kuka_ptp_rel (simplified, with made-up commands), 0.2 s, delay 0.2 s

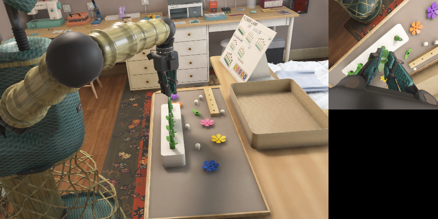R joints 129 38 68 119 119 80 -53, 588 -74 181, 0 0 -100, 82 58 0, 16. Torso joints 507. Base. Camera 615 -1110 673, -4 87 -49, 100 0 -9

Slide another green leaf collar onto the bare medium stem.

PTP_REL {A1 -1.27, A2 -0.04, A3 -1.13, A4 1.05, A5 -1.92, A6 -1.75, A7 0.80}
GRIP(0.5)
